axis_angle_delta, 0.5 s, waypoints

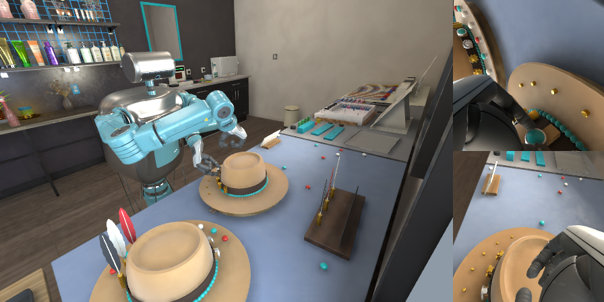R 563 -127 992, -46 14 -88, 67 70 -24, 7, tips 17 31 107, 18 63 108, 6 43 74. L 501 -126 885, 78 24 -58, -8 95 29, 10, tips 14 -31 124, 15 -65 125, 7 -45 62. Base. Camera 849 -765 1320, -38 82 -44, 92 39 -6

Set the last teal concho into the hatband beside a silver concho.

right position: 0.0 0.0 0.0; gripper: 0.7; thumb: 0.0 0.1 0.0; index: 0.0 0.0 0.0; middle: 0.0 0.0 0.0
left position: 0.2 -0.1 -0.3; rotation: -0.51 0.86 -0.01 2.1; gripper: 0.0; thumb: 0.1 -1.4 -0.4; index: 0.2 1.4 -0.4; middle: 0.0 0.0 0.0
base: 0.0 0.0 0.0
